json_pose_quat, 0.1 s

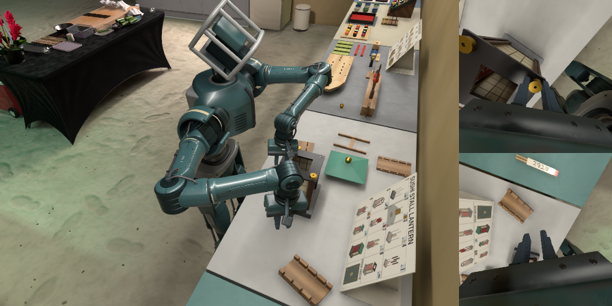R 399 -388 320, -1 1 -100, -86 -51 0, 21. L 302 -65 237, 1 -1 -100, -94 -34 0, 24. Base. Camera 502 -935 1086, -33 67 -66, 91 41 -4
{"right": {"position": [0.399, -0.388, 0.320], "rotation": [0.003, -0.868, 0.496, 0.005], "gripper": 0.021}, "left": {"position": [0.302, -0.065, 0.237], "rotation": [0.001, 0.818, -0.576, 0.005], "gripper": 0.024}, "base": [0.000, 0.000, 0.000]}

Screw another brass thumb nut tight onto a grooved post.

{"left": {"position": [0.301, -0.064, 0.236], "rotation": [-0.003, 0.645, -0.764, 0.004], "gripper": 0.000}}
